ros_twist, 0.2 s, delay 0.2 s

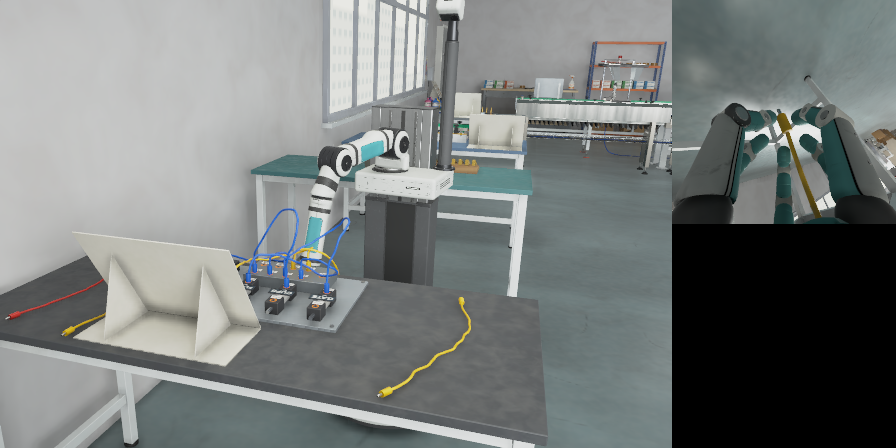R 573 31 559, 9 55 -83, 19 81 56, 40, tips 0 -28 147, 27 -9 147, 17 23 147, -17 23 147, -26 -9 146. Base. Camera 2151 761 1499, -86 -41 -29, -43 90 1

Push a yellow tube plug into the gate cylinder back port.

twist: {linear: {x: 0.002, y: 0.014, z: -0.019}, angular: {x: 0.00, y: 0.00, z: 0.00}}
gripper: {position: 0.040}
thumb: {thumb_x: 0.000, thumb_y: 0.000, thumb_z: 0.000}
index: {index_x: 0.000, index_y: 0.000, index_z: 0.000}
middle: {middle_x: 0.000, middle_y: 0.000, middle_z: 0.000}
ring: {ring_x: 0.000, ring_y: 0.000, ring_z: 0.000}
little: {little_x: 0.000, little_y: 0.000, little_z: 0.000}
cmd_vel: {linear: {x: 0.000, y: 0.000}, angular: {z: 0.00}}
